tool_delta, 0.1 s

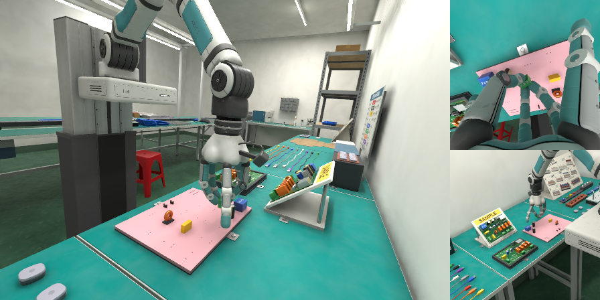R 10 207 427, 0 100 0, -97 0 23, 11, tips 0 -13 147, 101 -33 139, 8 11 147, -8 11 147, -97 -31 140. Base. Camera 275, 2 22 98, 100 -9 0

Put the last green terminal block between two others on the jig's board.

R479504496500500450489t500506497i500500499m499496498r501496498l500500500 B500500500
